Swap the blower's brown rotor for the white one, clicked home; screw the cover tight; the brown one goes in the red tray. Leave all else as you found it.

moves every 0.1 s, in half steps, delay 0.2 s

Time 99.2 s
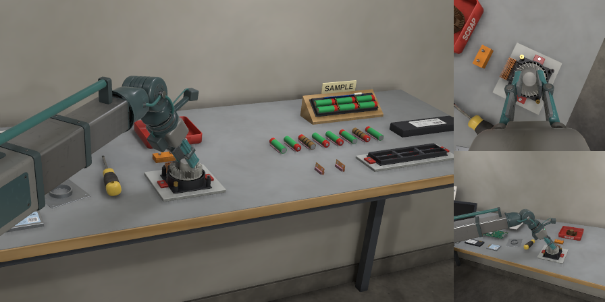C525 R486660580538581546577499437026e453615532

R500520500
R500520500
R500518500
R500524500
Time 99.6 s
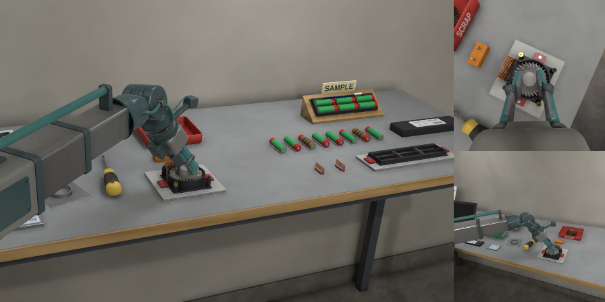C525 R486664580538581546577499437026e453618532

R500528500
R500534500499500502500
R500526500
R500510500
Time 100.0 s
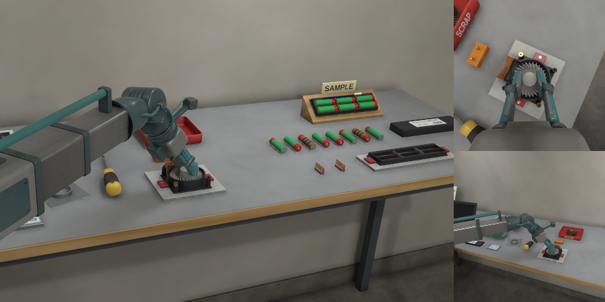C525 R486664580539580547578500437026e453619531

R500500500
R500498500
R500496500
hold
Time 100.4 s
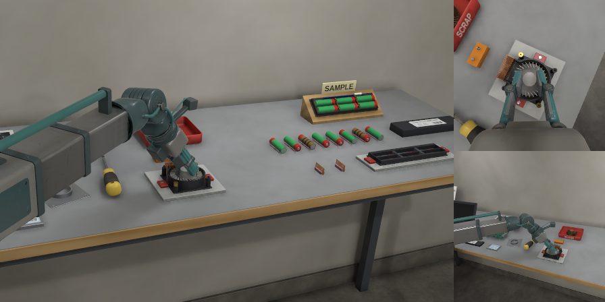C525 R486664580538580547578500437026e453619531

hold
R500496500500500500530
hold
hold
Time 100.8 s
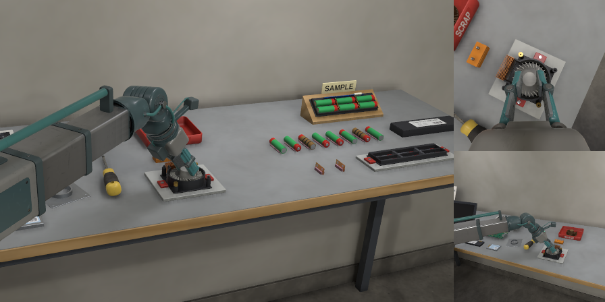C525 R486664580537580546578500437026e454619531

hold
hold
hold
R500498500
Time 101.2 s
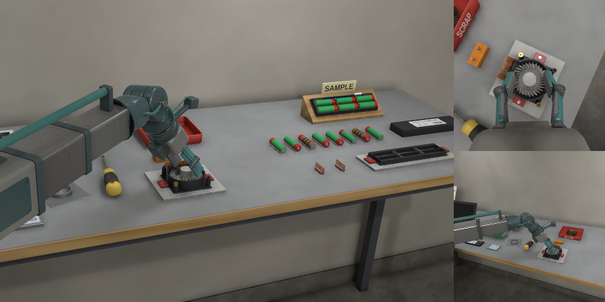C525 R486663580537580546578500437056e454618531

R498488500
R493476498
R469466491500498500500
R438462482499494502500
R397470474499490502500
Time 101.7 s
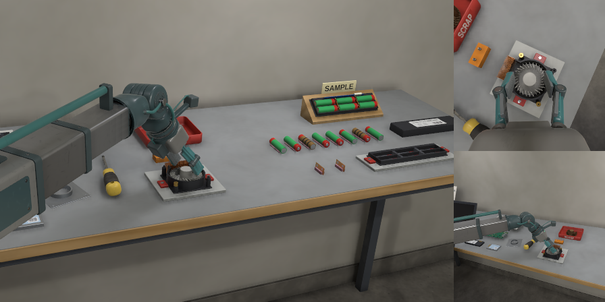C525 R486662580537580546578500437056e454617531

R366482465497486503500
R343494459497482503500
R335498457497480503500
R332500455497478503500
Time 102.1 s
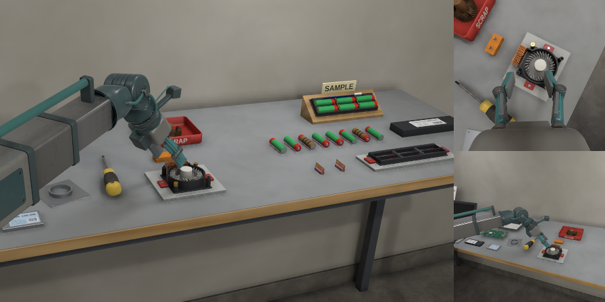C525 R473657577535581547580500440056e444613527

R332500455497476503500
R332500455497476503500
R335504457497476503500
R355520462496478501500
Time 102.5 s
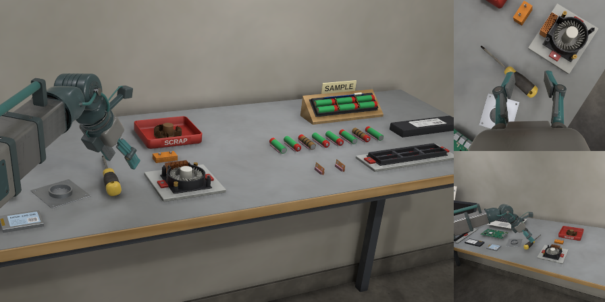C525 R451657571530582549585500448056e424612518

R383538469496482501500
R425548481498488500500
R461546491
R484532496
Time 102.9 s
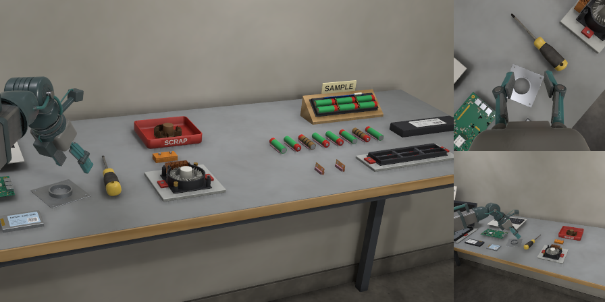C525 R424659564523583550591500460056e408614511

R496518499
hold
hold
hold
